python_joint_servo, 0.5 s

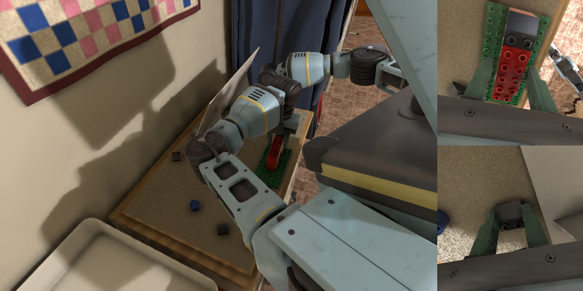R joints 114 20 -104 59 95 -75 -72, 638 -177 32, 0 0 -100, 94 34 0, 30. L joints 104 1 -81 85 75 -97 23, 461 -73 94, 0 0 -100, -86 -52 0, 42. Torso joints 395. Base. Camera 51 396 668, 63 -36 -69, -55 -83 -7
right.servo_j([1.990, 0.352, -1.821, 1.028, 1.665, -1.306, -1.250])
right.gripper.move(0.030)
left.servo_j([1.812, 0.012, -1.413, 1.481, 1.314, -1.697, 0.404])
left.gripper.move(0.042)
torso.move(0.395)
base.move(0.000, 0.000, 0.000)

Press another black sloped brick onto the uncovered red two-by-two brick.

right.servo_j([2.010, 0.365, -1.815, 1.073, 1.663, -1.323, -1.223])
right.gripper.move(0.000)
left.servo_j([1.843, 0.043, -1.375, 1.525, 1.348, -1.741, 0.421])
